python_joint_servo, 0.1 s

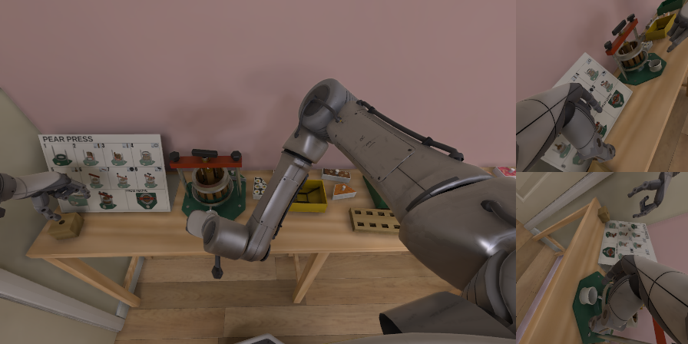R joints 81 23 -125 118 5 -74 84, 498 31 966, 44 -29 -85, 56 83 0, 46, tips 12 8 134, 16 94 136, 6 47 80, -11 43 71. L joints 46 81 -64 108 87 -35 -8, 612 396 1056, 0 0 -100, -73 68 0, 45, tips 12 -8 134, 16 -93 136, 7 -47 80, -11 -43 71. Torso joints 903. Base. Head -15 48. Camera 132 -17 1600, 64 -18 -75, -26 -97 0
right.servo_j([1.420, 0.393, -2.173, 2.063, 0.084, -1.298, 1.474])
right.gripper.move(0.046)
right.move_thumb(0.012, 0.008, 0.134)
right.move_index(0.016, 0.094, 0.136)
right.move_middle(0.006, 0.047, 0.080)
right.move_ring(-0.011, 0.043, 0.071)
left.servo_j([0.807, 1.420, -1.111, 1.880, 1.524, -0.602, -0.147])
left.gripper.move(0.045)
left.move_thumb(0.012, -0.008, 0.134)
left.move_index(0.016, -0.093, 0.136)
left.move_middle(0.007, -0.047, 0.080)
left.move_ring(-0.011, -0.043, 0.071)
torso.move(0.903)
base.move(0.000, 0.000, 0.000)
head.move(-0.263, 0.839)

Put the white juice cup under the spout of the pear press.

finish()
